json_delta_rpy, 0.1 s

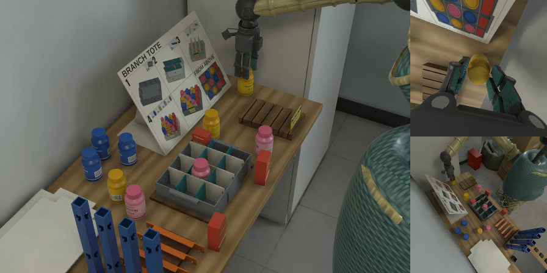R 838 -29 102, 0 1 -100, 55 -83 -1, 49. Base. Camera -461 813 1187, 66 -34 -67, -47 -88 -1

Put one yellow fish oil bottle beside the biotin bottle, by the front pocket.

{"arm": {"position": {"x": 0.1, "y": -0.2, "z": -0.6}, "grip": 0.31}}
